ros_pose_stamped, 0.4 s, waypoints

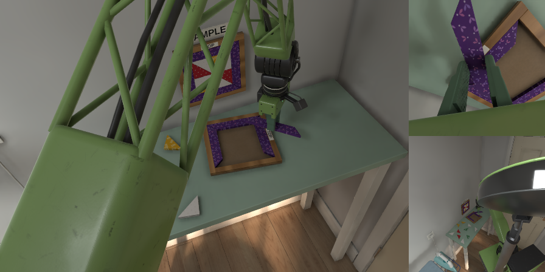R 910 -119 57, 0 0 -100, -97 23 -1, 26. Base. Camera 244 -181 759, 62 27 -74, 27 -96 -12
pose: {position: {x: 0.9105, y: -0.1194, z: 0.0573}, orientation: {x: -0.619, y: 0.785, z: -0.003, w: 0.001}}
gripper: {position: 0.0258}
base: {forward: 0.0000, left: 0.0000, turn_left: 0.000}

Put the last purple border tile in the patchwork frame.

pose: {position: {x: 0.8277, y: -0.0651, z: 0.0409}, orientation: {x: -0.797, y: 0.604, z: -0.001, w: 0.002}}
gripper: {position: 0.0000}
base: {forward: -0.0001, left: 0.0000, turn_left: 0.000}
